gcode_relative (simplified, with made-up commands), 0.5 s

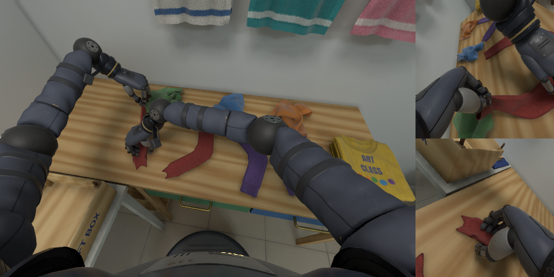R 459 247 798, 0 3 -100, -13 99 3, 33, tips 15 23 124, 22 70 125, 4 70 126, -13 71 122, -28 72 109. L 621 254 899, 0 0 -100, -4 100 0, 0, tips 14 -40 125, 19 -53 126, 3 -49 126, -13 -47 122, -27 -49 109. Base. Head 0 54. Camera 123 0 1357, 58 0 -81, 0 -100 0

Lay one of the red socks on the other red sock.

T1 G91 G1 X0.5 Y-0.3 Z-6.4 A0.0 B0.0 C0.0 S32.8
T2 G91 G1 X-0.1 Y-0.3 Z0.3
